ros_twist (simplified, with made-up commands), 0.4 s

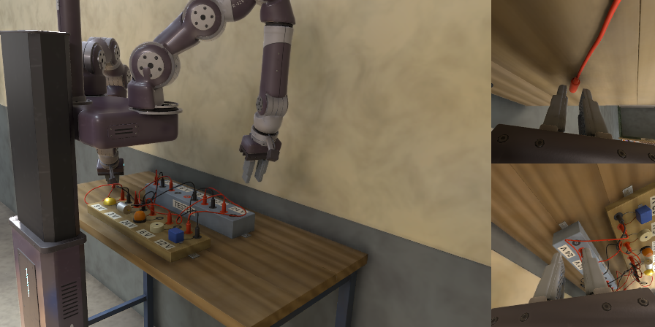R 288 -312 1038, 13 35 -93, -94 33 -1, 27. L 265 422 852, 37 54 -76, -83 56 0, 20. Base. Camera -512 -1049 1348, 70 67 -25, 70 -71 5

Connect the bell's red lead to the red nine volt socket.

right_twist: {linear: {x: 0.000, y: 0.000, z: 0.000}, angular: {x: 0.00, y: 0.00, z: 0.00}}
right_gripper: {position: 0.027}
left_twist: {linear: {x: 0.002, y: 0.001, z: -0.033}, angular: {x: 0.11, y: -0.08, z: 0.00}}
left_gripper: {position: 0.020}
cmd_vel: {linear: {x: 0.000, y: 0.000}, angular: {z: 0.000}}
